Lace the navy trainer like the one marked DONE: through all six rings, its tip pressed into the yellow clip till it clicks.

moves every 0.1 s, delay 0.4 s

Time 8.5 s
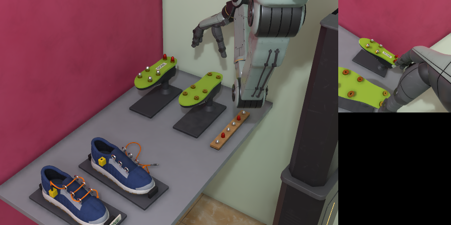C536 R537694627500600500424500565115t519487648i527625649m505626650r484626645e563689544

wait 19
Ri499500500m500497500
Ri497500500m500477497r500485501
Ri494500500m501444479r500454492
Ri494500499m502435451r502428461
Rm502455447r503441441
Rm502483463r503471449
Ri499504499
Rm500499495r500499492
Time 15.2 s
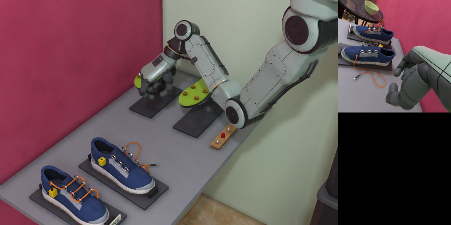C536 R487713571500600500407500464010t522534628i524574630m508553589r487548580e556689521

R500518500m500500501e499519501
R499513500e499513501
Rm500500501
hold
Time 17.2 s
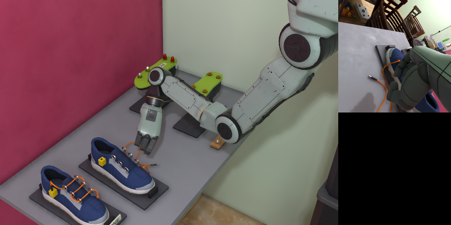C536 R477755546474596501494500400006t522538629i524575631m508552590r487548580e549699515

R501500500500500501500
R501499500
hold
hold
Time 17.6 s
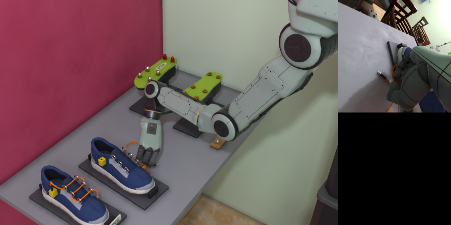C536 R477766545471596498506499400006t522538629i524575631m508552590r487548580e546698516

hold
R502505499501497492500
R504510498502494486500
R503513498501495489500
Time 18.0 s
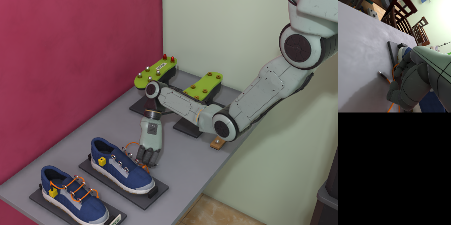C536 R477766545470595498506499400006t522538629i524575631m508552590r487548580e547698516

R502514499500498495500
R501508500
hold
hold
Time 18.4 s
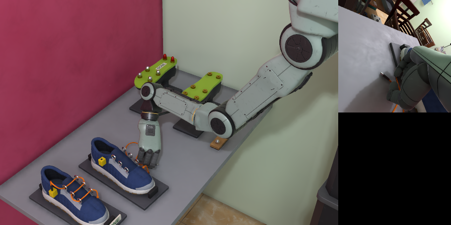C536 R478768545481598498511500401006t522538629i524575631m508552590r487548580e542695518

hold
Rt500502500i500498500
Rt500505500i500495500
hold
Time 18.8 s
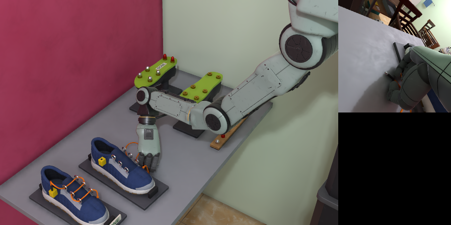C536 R479772544485599498513499401006t522538629i524575631m508552590r487548580e540693520

Ri501495500
Rt500502500i501495500
Rt500502500i501495500
Rt500503500i500495500
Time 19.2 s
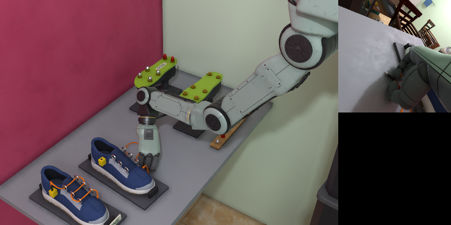C536 R479772544485599498513500401003t522540629i524573630m508552590r487548580e540693519

Rt500504500i500496500
Rt500504500
Rt500501499
Rt501504498i501495498m500500497r500500497
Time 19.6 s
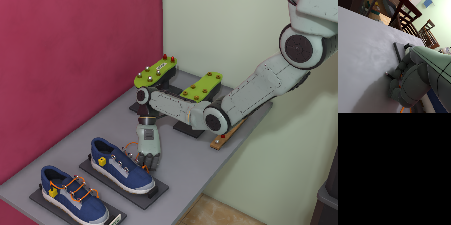C536 R479772544485599498513500401000t522544629i525566630m508552590r487548580e540693519

Rt501504497m500499496r500500496
Rt501505497i501495497
R500498500t501506497i501494497m500500496r500500496
R500485500t501507497m500500496
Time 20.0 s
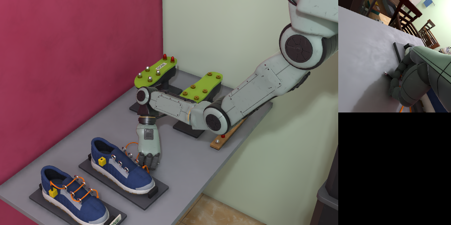C536 R479772544485599498512500401000t522547629i525563631m508552590r487548580e540693519

R500471500500504500500t501508496i501493496m500500496r500500497
R500468499498515500500m500500496r500501497
R502472499496526500500m500500496r500501497
R502478500495531500500m500500496r500501497
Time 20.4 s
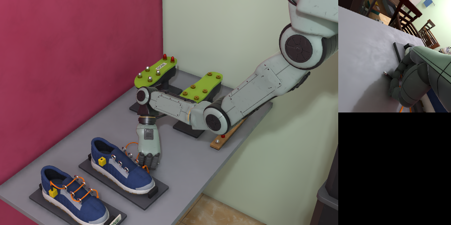C536 R479772544485599498512500401000t522546629i525562631m508552585r487548575e540694519

R501484500495533500500m500501497r500501497
R501486500495533501500
R502487499495534501500m500502498r500501498
R502487499495534501500r500502499
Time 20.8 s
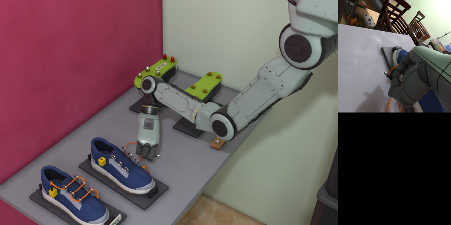C536 R479759544485599499491497400000t522547629i525562631m508552580r487549571e547698516

R501487499495533501500
R501487499495533501500
R501487499496533501500
R501489498498533502500
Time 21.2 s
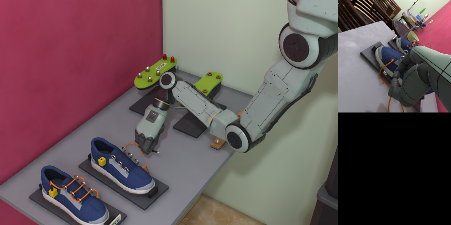C536 R480752544484599500444491418000t522547629i525562631m508553577r487550568e558704508

R501492497501533503500
R501494496503532503500
R501495495505531502500
R500496496505528502500
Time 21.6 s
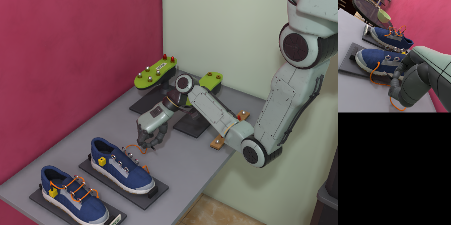C536 R480746544483599501411485457000t522547629i525562631m508554576r487552568e569709496

R500497496505524502500
R500498496505522502500
R499499496505521502500
R499499496504521502500
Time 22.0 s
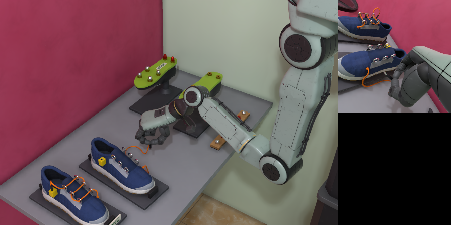C536 R481743543483598512402483505000t522547629i525562631m508554576r487552568e581711482

R499499496504520502500
R497504495504519501500
R495511493503517501500
R493516491502511501500
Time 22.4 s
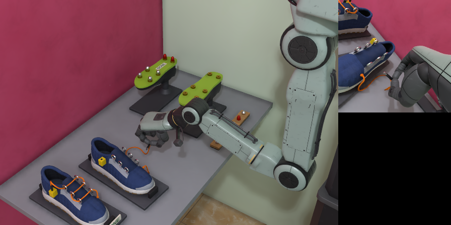C536 R481742542487596524410478538000t522547629i525562631m508554576r487552568e589710477

R493519491
R495514494
hold
R500500500500500500500
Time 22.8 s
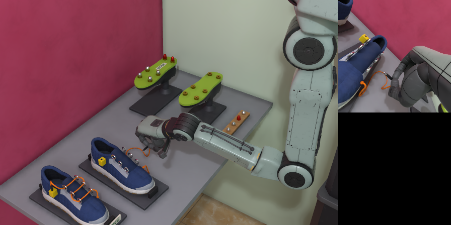C536 R480744540493594532425474561000t522547629i525562631m508554576r487552568e590710478

hold
hold
R499500497
R496500494501499499500
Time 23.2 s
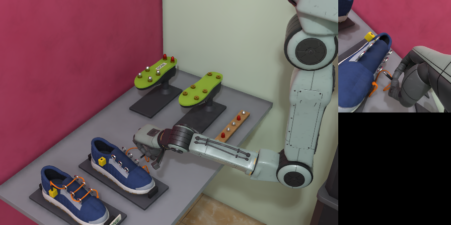C536 R478749537493594533427473563000t522547629i525562631m508554576r487552568e589710479

R494500492
R494500492500499500500
R494501492498499502500
R495501493496499503500
R497500495497499502500
